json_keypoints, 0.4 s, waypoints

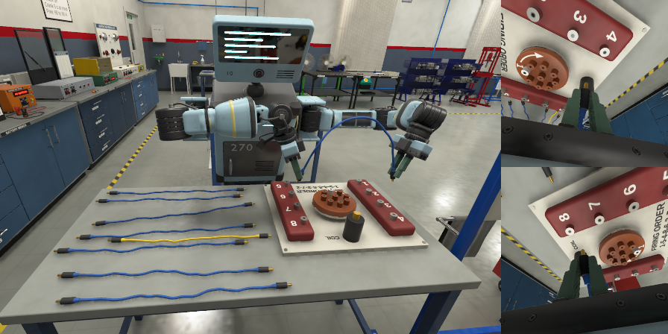R 412 113 228, 8 38 -92, -99 16 -2, 15. L 414 448 226, 14 -38 -92, 97 25 4, 14. Base. Camera 1122 -127 604, -89 10 -44, 10 99 3
{"right": {"points": [402.4, 67.6, 338.8, 429.2, 110.6, 228.6, 395.1, 115.9, 227.8]}, "left": {"points": [397.8, 493.3, 336.0, 430.6, 452.6, 226.6, 397.5, 443.9, 225.2]}, "base": [0.0, 0.0, 0.000]}

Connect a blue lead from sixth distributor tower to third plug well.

{"right": {"points": [349.1, 147.9, 315.6, 372.3, 216.0, 219.0, 352.6, 219.6, 218.9]}, "left": {"points": [342.8, 569.6, 312.8, 374.5, 505.2, 216.1, 355.4, 499.2, 215.9]}, "base": [0.2, 0.0, 0.000]}
